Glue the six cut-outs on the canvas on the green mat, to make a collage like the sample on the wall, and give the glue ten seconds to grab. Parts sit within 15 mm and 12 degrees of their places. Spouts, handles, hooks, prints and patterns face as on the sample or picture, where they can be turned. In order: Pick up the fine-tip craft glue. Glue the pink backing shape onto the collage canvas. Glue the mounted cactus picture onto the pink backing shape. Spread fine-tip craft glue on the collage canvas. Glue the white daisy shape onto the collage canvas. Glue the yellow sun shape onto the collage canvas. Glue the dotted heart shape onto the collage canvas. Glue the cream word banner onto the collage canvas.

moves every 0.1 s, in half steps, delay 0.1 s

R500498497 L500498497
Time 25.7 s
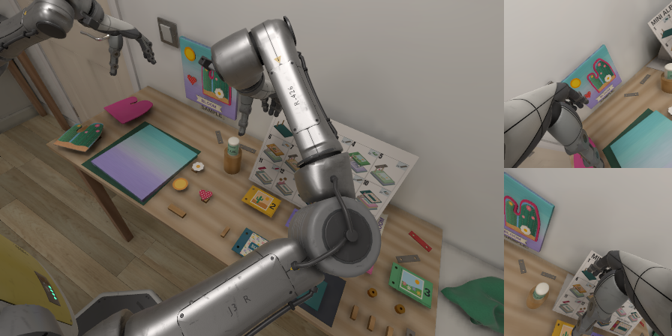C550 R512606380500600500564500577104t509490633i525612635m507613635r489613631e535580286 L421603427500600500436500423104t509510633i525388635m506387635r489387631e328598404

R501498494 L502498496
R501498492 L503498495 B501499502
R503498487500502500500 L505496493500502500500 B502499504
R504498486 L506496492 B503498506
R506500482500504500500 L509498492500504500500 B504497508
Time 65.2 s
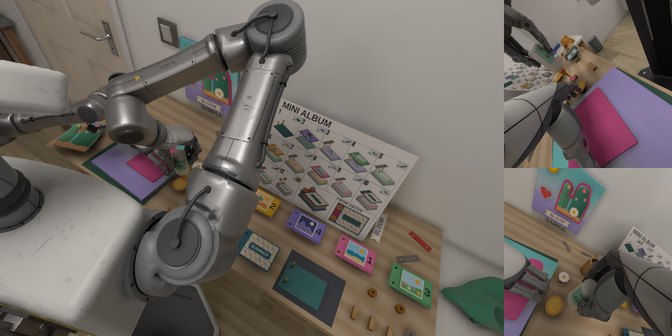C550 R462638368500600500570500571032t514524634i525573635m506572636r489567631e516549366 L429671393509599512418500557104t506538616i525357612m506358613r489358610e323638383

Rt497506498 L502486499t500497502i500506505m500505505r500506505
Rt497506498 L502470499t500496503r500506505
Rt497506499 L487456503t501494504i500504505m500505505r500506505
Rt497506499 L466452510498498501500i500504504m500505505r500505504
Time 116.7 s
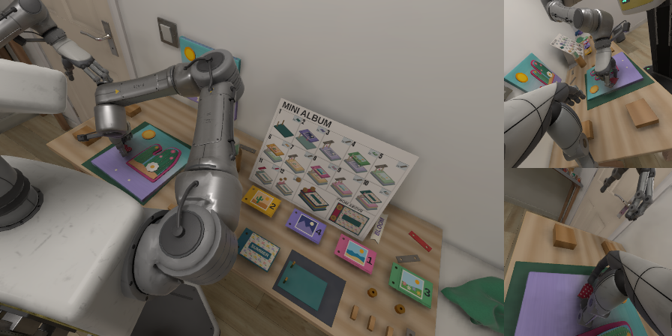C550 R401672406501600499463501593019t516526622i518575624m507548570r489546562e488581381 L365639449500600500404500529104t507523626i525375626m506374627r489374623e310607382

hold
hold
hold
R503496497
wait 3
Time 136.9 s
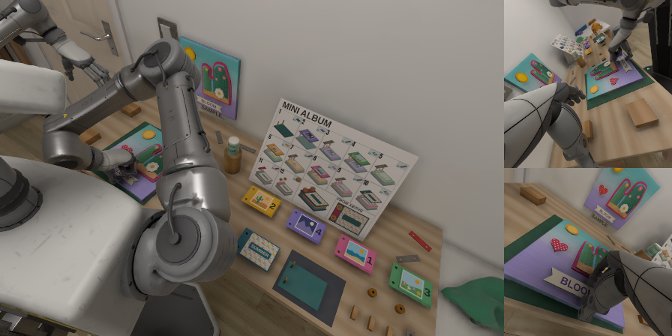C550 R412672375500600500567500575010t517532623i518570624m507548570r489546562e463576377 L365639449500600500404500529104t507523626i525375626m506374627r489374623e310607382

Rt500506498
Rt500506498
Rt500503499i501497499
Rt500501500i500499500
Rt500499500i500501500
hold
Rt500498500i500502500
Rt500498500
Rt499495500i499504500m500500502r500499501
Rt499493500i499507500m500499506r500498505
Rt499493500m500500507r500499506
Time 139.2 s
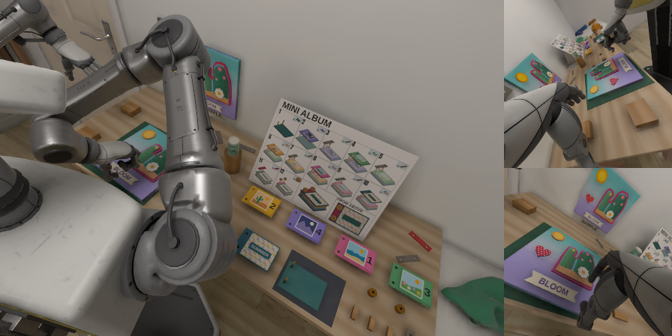C550 R420654366500600500567500575024t515522623i517578624m507547580r489544571e469564375 L365639449500600500404500529104t507523626i525375626m506374627r489374623e310607382

R546448443e519434476
R540456451e514440476
R530468462e514464486
R519480476
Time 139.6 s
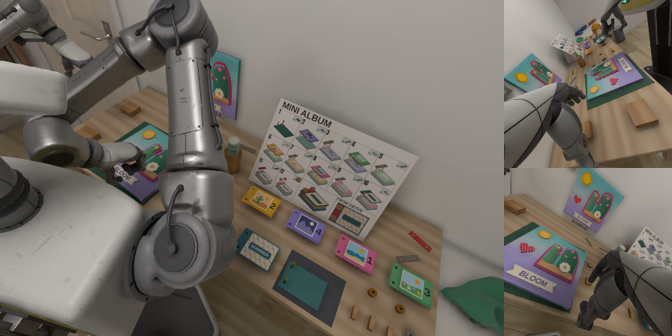C550 R429644356500600501566500575024t515522623i517578624m507547580r489544571e473551371 L365639449500600500404500529104t507523626i525375626m506374627r489374623e310608382

R509490489
hold
R500500497
hold
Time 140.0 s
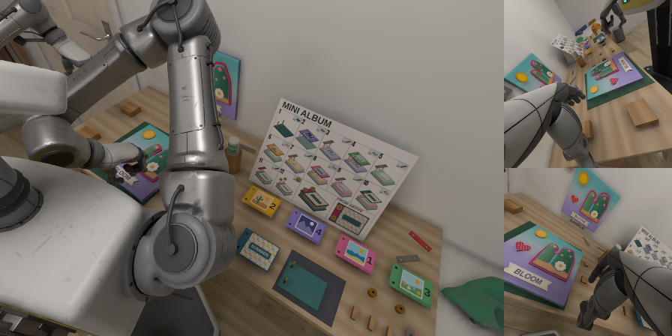C550 R430642354500600500567500575024t515522623i517578624m507547580r489544571e475549370 L365639449500600500404500529104t507523626i525375626m506374627r489374623e310608382

hold
hold
hold
hold
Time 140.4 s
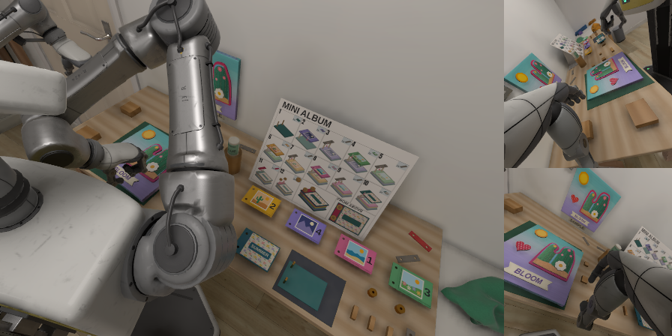C550 R430643354500600500567500575024t515522623i517578624m507547580r489544571e475549370 L365639449500600500404500529104t507523626i525375626m506374627r489374623e310608382

hold
hold
hold
hold
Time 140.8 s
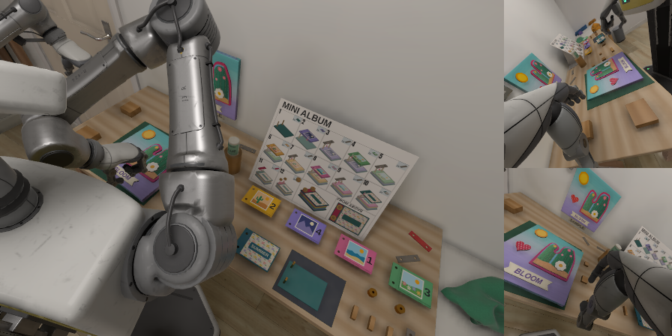C550 R430643354500600500567500575024t515522623i517578624m507547580r489544571e475549370 L365639449500600500404500529104t507523626i525375626m506374627r489374623e310608382

hold
hold
hold
hold
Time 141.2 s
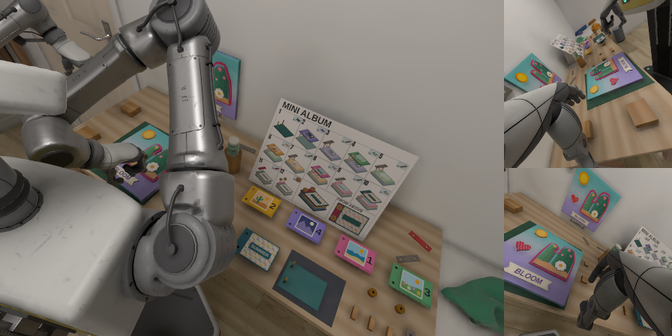C550 R430643354500600500567500575024t515522623i517578624m507547580r489544571e475549370 L365639449500600500404500529104t507523626i525375626m506374627r489374623e310608382

hold
hold
hold
hold
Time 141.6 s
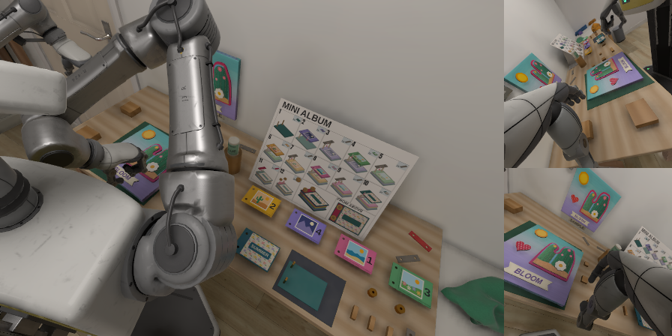C550 R430643354500600500567500575024t515522623i517578624m507547580r489544571e475549370 L365639449500600500404500529104t507523626i525375626m506374627r489374623e310608382

hold
hold
hold
hold
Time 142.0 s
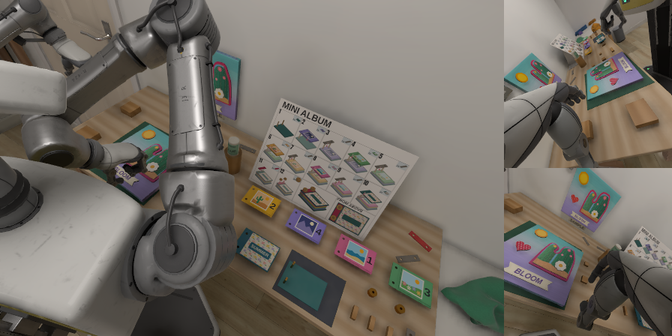C550 R430643354500600500567500575024t515522623i517578624m507547580r489544571e475549370 L365639449500600500404500529104t507523626i525375626m506374627r489374623e310608382

hold
hold
hold
hold
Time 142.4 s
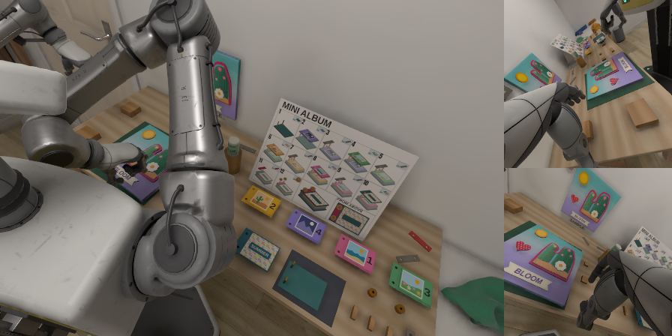C550 R430643354500600500567500575024t515522623i517578624m507547580r489544571e475549370 L365639449500600500404500529104t507523626i525375626m506374627r489374623e310608382

hold
hold
hold
hold
